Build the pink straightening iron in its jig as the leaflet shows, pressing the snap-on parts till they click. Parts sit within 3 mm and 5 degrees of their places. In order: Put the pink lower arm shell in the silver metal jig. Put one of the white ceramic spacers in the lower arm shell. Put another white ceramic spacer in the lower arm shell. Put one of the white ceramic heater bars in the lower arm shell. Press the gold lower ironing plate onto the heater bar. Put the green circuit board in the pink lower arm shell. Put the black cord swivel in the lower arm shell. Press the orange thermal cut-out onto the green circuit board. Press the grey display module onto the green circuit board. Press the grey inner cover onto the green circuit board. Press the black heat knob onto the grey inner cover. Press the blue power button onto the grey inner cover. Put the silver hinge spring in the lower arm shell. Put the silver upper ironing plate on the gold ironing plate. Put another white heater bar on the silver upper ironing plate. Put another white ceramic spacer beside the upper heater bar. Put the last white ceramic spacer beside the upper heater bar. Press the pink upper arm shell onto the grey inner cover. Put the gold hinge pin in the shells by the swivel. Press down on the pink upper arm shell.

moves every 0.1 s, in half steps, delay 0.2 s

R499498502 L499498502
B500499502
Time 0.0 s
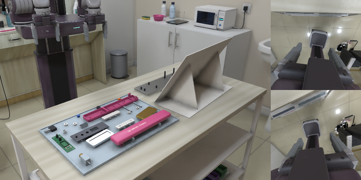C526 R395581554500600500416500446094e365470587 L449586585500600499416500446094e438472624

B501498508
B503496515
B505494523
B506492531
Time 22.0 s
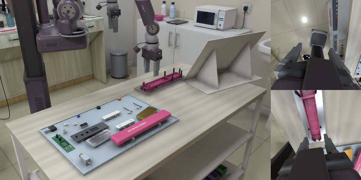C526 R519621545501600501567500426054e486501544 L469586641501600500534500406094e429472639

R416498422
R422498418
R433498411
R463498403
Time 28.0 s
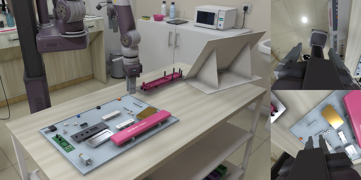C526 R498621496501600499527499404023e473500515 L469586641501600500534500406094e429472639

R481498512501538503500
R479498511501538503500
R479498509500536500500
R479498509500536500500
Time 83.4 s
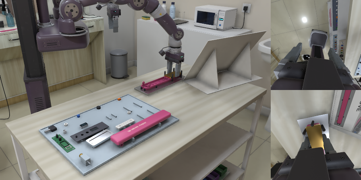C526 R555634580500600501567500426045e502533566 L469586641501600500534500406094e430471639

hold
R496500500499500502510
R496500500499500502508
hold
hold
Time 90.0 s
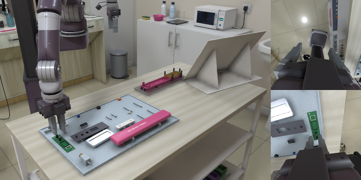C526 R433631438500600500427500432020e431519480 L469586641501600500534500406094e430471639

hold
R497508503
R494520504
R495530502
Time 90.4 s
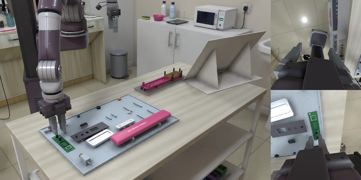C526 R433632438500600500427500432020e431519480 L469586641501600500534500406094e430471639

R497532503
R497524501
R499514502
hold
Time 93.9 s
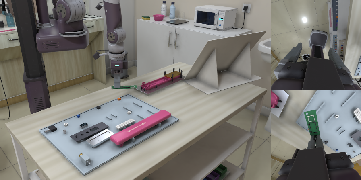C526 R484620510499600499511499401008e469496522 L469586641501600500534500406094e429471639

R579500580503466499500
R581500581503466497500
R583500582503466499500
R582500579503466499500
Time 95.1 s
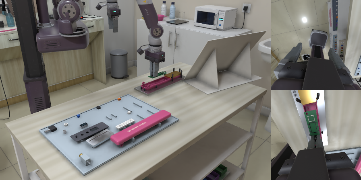C526 R528627554499600499567500426008e493511552 L469586641501600500534500406094e429471639

hold
hold
hold
hold
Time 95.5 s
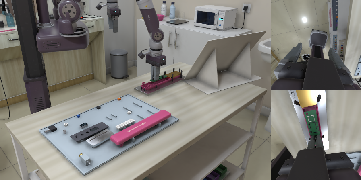C526 R528630554500600500567500426008e493513552 L469586641501600500534500406094e429471639

hold
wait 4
R497500501
hold
hold
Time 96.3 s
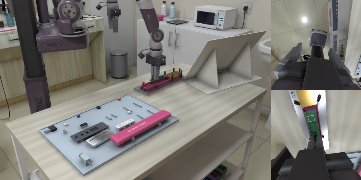C526 R528630554500600500567500426008e493513553 L469586641501600500534500406094e429471639

hold
R498502499
R497506501
R499510502501502498500
R499510502499502497500
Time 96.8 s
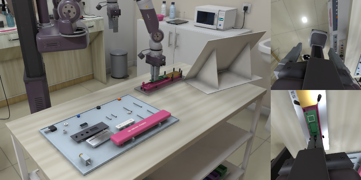C526 R528631554500600500567500426008e494514553 L469586641501600500534500406094e429471639

R499512502
R499512504
R501510503
R501508503
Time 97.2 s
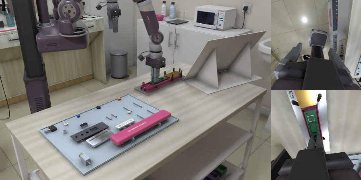C526 R528634555500600499567499425008e494516553 L469586641501600500534500406094e429471639

R498508499
R496508499
R498504499
hold
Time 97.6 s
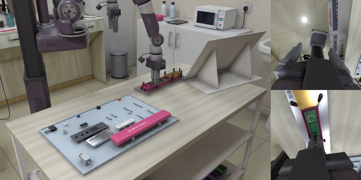C526 R529636555501600499567499425008e495518553 L469586641501600500534500406094e429471639

hold
R497500501500500500510
R497500501500500500507
hold
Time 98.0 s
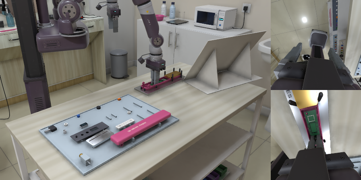C526 R528637555501600499567499425018e495518553 L469586641501600500534500406094e429471639

hold
hold
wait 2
R498486499
R498468499
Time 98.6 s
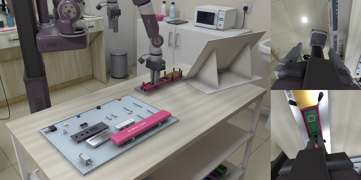C526 R528637555501600499567499425015e495518553 L469586641501600500534500406094e429471639

R495440496
R488422491
R463434467
R438460443499498502500
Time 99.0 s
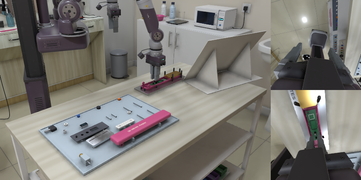C526 R528625554501600499566499425015e491509552 L469587641501600500534500406094e429471639

R424480429e459468455 Le504500501
R419494425499498502500
R417498424
R417498424499498502500
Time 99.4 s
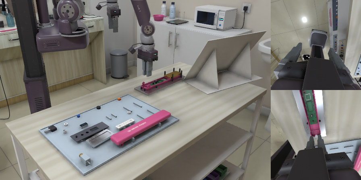C526 R513620540501600500567499426015e483500543 L469586641501600500534500406094e430471639

R417498424
R417498424499498502500
R416498426
R417498424500498500500
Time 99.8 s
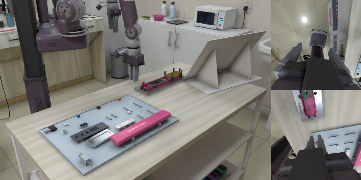C526 R496620524501600500568500427015e475497531 L469587641501600500534500406094e430471639

R417498424
R417500424497498501505
R417500424
R416500426499498502500
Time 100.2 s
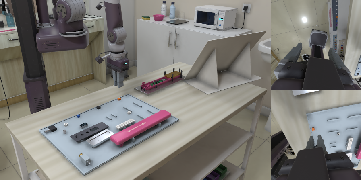C526 R480620507501600501569499428020e465496518 L469586641501600500534500406094e430471639

R419498425499498502500
R418498423
R417500424
R419500425497498501500
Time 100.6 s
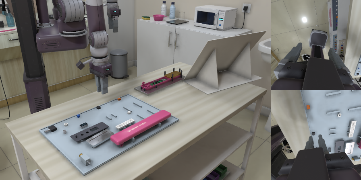C526 R463620491501600501570500429020e452496507 L469586641501600500534500406094e430471639

R419500425
R418500423499498504500
R420500423499498504500
R419500425499498502500
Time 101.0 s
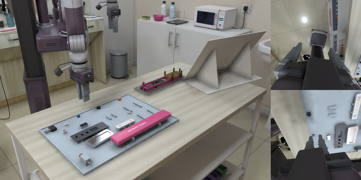C526 R446620474501600501571500430020e439498498 L469586641501600500534500406094e430471639

R419498425
R418500423497498501500
R420506423
R424514429499498502500
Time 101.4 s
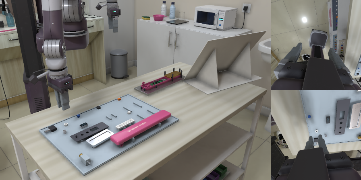C526 R428620458501600501572500431020e428502491 L469586641501600500534500406094e430471639

R443532447
R467548469
R486542486
R494528498
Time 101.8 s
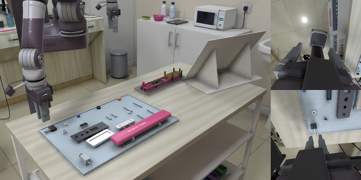C526 R417625447501600502573500431020e421509486 L468586641501600500534500406094e430471639

hold
R499502502
hold
hold
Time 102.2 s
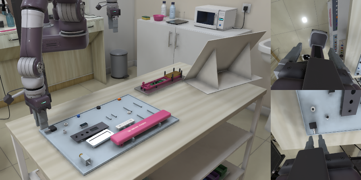C526 R416631445500600501573500431020e420515483 L469586641501600500534500406094e430471639

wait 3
R501498503
R503498503
hold
hold
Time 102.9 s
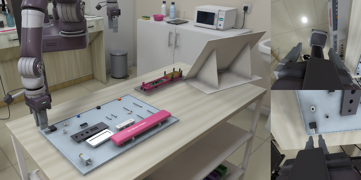C526 R416631445500600501573500431020e420515483 L469586641501600500534500406094e430471639

R499498502
R499500502
R496510505
R493520506497502501500
R496528505
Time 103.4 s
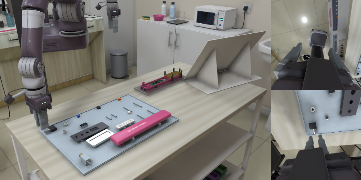C526 R416632446500600501573500431020e420516483 L469586641501600500534500406094e430471639

R499530504
R499524504500502500500
R499514504
hold
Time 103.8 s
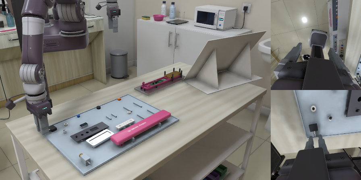C526 R415638446500600500572500431020e420520482 L469586641501600500534500406094e430471639

R501500503
hold
R500498500500500500480
hold
R499498502
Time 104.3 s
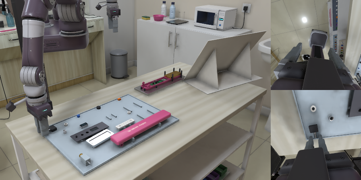C526 R415639446500600500572500430020e420522481 L469586641501600500534500406094e430471639

hold
hold
hold
R501484503
R501468503
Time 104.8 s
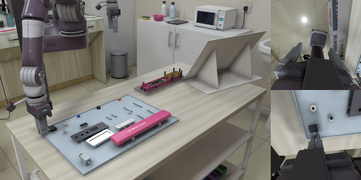C526 R415639446500600500572500430007e420522481 L469586641501600500534500406094e430471639

R499440502
R504420506
R526424527
R551444551
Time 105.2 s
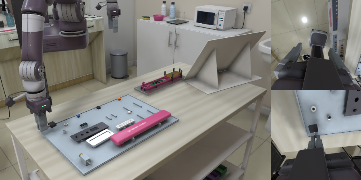C526 R415632446500600499572500430007e420516483 L469586641501600500534500406094e430471639

R569470568
R577488575
R578496578503502499500
R578498578
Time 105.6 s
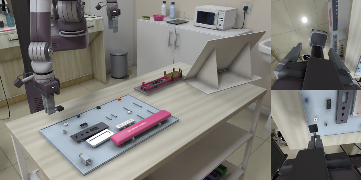C526 R424620455499600499571500430007e426503490 L468586641501600500534500406094e430471639

R577498580501502498500
R577498580e553488541 Le502500501
R577498580501502498500
R577498580
